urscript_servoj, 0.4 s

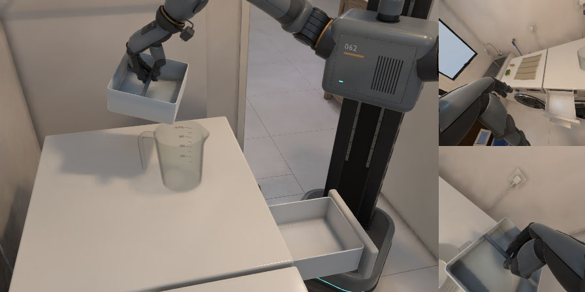R joints 124 66 -117 57 -92 90 -123, 644 -400 359, -16 -11 -98, 56 -83 0, 4, tips 17 33 123, 24 54 124, 6 52 124, -13 48 120. L joints 135 81 -83 84 -75 98 -147, 473 186 548, 0 0 -100, -100 0 0, 96, tips 17 13 122, 29 -106 123, 6 -107 125, -18 -107 121. Torso joints 527. Camera 1290 203 760, -70 -43 -57, -53 85 1
servoj([2.1601, 1.1501, -2.0417, 1.0011, -1.6060, 1.5758, -2.1452]) # right
rq_move(245) # right
set_thumb([0.017, 0.033, 0.123]) # right
set_index([0.024, 0.054, 0.124]) # right
set_middle([0.006, 0.052, 0.124]) # right
set_ring([-0.013, 0.048, 0.120]) # right
servoj([2.3563, 1.4185, -1.4533, 1.4701, -1.3167, 1.7102, -2.5574]) # left
rq_move(0) # left
set_thumb([0.017, 0.013, 0.122]) # left
set_index([0.029, -0.106, 0.123]) # left
set_middle([0.006, -0.107, 0.125]) # left
set_ring([-0.018, -0.107, 0.121]) # left
set_torso([0.527])

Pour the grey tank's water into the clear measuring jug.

servoj([2.1633, 1.1513, -2.0407, 1.0015, -1.6054, 1.5788, -2.1461]) # right
rq_move(255) # right
set_thumb([0.022, 0.070, 0.105]) # right
set_index([0.022, 0.033, 0.114]) # right
set_middle([0.006, 0.045, 0.121]) # right
set_ring([-0.012, 0.042, 0.117]) # right
servoj([2.3569, 1.4210, -1.4526, 1.4726, -1.3162, 1.7106, -2.5570]) # left
